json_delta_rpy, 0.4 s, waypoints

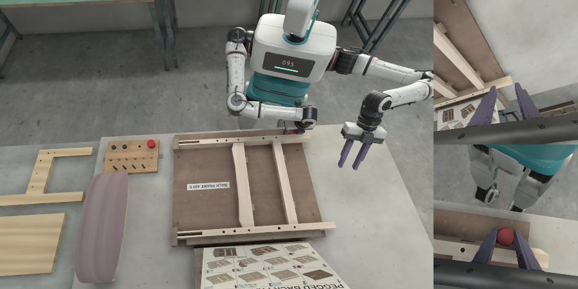R 257 109 848, -25 -9 -96, -34 94 0, 38. L 484 309 1058, 50 5 -87, -10 99 0, 43. Base. Camera 982 -70 1911, -46 -13 -88, -28 96 0

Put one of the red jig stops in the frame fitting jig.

{"right": {"position": {"x": 0.0, "y": 0.0, "z": -2.0}, "rotation": {"roll": 0.3, "pitch": 0.3, "yaw": -0.2}, "grip": 0.42}, "left": {"position": {"x": -0.2, "y": 0.7, "z": -0.1}}}
